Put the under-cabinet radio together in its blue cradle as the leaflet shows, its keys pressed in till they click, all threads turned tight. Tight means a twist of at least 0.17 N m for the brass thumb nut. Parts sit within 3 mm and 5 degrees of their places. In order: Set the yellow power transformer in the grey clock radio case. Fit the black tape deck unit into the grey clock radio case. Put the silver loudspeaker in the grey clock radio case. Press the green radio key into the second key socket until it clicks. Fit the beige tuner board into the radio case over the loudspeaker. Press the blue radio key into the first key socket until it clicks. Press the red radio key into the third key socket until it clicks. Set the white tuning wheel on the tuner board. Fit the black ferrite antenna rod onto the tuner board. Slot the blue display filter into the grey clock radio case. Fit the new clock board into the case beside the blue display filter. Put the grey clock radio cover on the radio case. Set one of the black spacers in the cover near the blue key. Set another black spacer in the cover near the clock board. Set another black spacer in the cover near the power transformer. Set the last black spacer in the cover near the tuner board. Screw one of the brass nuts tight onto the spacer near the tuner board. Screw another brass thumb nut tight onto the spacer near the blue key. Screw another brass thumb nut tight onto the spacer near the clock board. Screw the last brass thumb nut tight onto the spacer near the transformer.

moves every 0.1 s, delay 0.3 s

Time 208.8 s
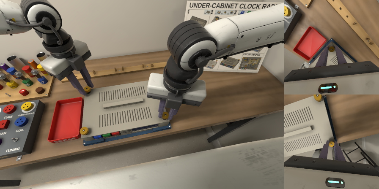C555 R516599300500600501595500470022e589521311 L441599328500600500537500593031e388517277 E490555

R499500499500551500500 L500499500500448500500
R499500499500551500500e500495499 L500500499501449500500e502492499
R499500499500551501500 L500500499501449500500
R499500499500551500500 L500500500500449500500
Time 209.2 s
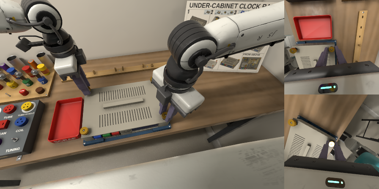C555 R516599300500600500537500407022e589520311 L441599328500600500452500588031e389514277 E490555

R499500499500552500500e499496500 L500500500500449500500
R499500499500552500500 L500500500500449500500
R499500499500551500500e500494499 L500500500500449500500e504491500
R499500499500551500500 L500500500500449500500
